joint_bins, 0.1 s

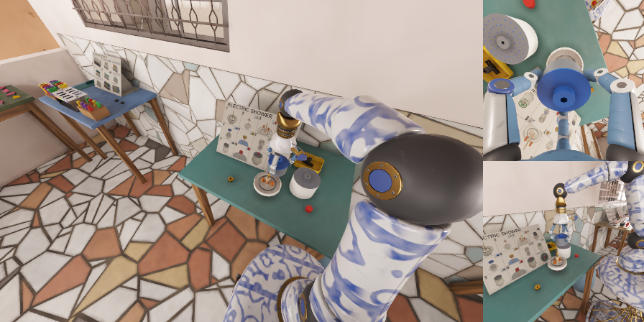R joints -9 15 19 97 -5 69 -80, 451 177 1049, -1 -1 -100, -32 95 -1, 71, tips 0 -44 146, 38 22 146, -38 22 146. Torso joints 506. Base. Camera 14 177 1528, 63 22 -75, 33 -94 0

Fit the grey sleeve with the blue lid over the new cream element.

128 132 129 126 127 126 124 101 128 128 128 128 128 128 128 128 128 128 128 128 128
